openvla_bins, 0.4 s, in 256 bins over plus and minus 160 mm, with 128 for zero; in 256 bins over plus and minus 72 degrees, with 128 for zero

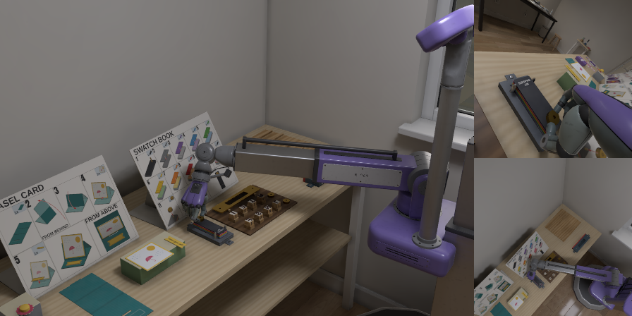R -128 214 2044, 1 90 44, -34 42 -84, 4, tips 18 30 103, 18 65 105, 6 33 80, -8 30 73, -17 31 64. Base. Camera 1135, 0 -90 -45

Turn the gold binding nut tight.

130 128 128 128 191 160 0 128 128 128 128 127 128 128 128 125 128 127 125 129 128 126 128 128 128
